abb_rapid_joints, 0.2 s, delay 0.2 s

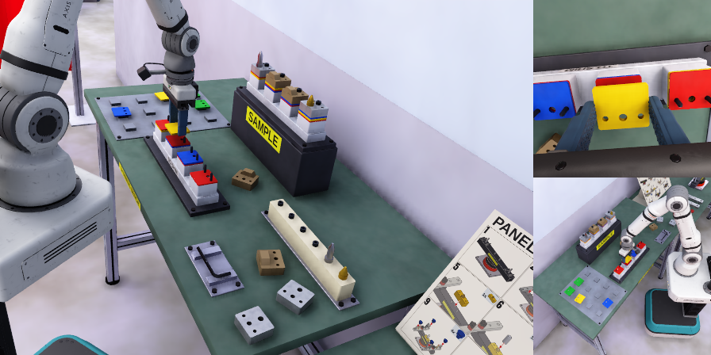R joints 6 19 129 0 32 27, 452 -44 109, 0 0 -100, 55 84 0, 55. Torso joints 556. Base. Camera -458 -724 691, 77 35 -53, 48 -87 13
MoveAbsJ [6.3,19.4,128.8,0.0,32.0,26.9], vmax, fine, tool0;
g_MoveTo 55.0;
Set_torso [556.2];
Set_base [0.0,0.0,0.0];

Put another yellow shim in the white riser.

MoveAbsJ [6.7,19.9,128.9,-0.4,31.4,26.8], vmax, fine, tool0;
g_MoveTo 45.4;
Set_base [-0.1,0.0,0.0];
